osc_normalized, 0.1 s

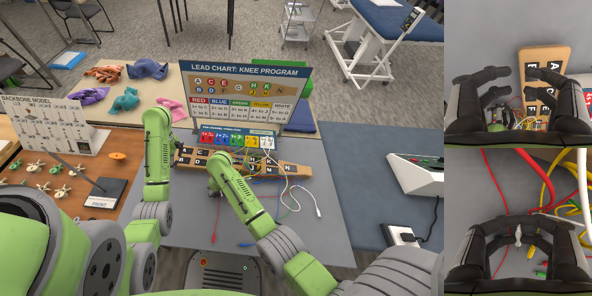R 410 51 758, 0 0 -100, 40 -92 0, 0, tips 18 -1 130, 18 9 129, -18 10 129, -18 -10 129. L 492 264 871, 0 0 -100, 99 -12 0, 19, tips 18 17 130, 18 -18 130, -18 -18 130, -18 18 130. Base. Camera 105 9 1543, 57 6 -82, 11 -99 0

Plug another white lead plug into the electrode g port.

[0.000, 0.000, 0.000, 0.000, 0.000, 0.000, 1.00, 0.000, -0.081, 0.050, 0.000, 0.075, 0.063, 0.000, 0.075, 0.063, 0.000, -0.075, 0.062, 0.000, 0.000, 0.000, 0.000, 0.000, 0.000, 0.70, 0.000, 0.000, 0.000, 0.000, 0.000, 0.000, 0.000, 0.000, 0.000, 0.000, 0.000, 0.000, 0.000, 0.000, 0.000]
